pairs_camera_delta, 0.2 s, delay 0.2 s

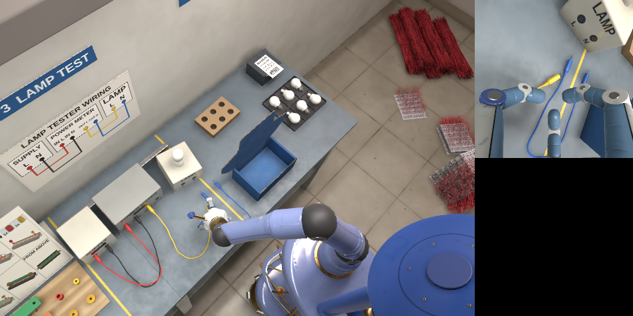R -99 203 1417, -23 -14 96, 73 -68 7, 27, tips 0 -21 133, 18 11 133, -18 11 132. Base. Camera 1437, 7 -44 -90

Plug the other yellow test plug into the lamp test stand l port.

position x=-4 y=-3 z=+17 rotation rx=-0.3 ry=+1.9 rz=+3.6 grip=+1 thumb thumb_x=+0 thumb_y=+0 thumb_z=+0 index index_x=+1 index_y=+1 index_z=+0 middle middle_x=+0 middle_y=+0 middle_z=+0 | base forward=+0 left=+0 turn_left=+0.0
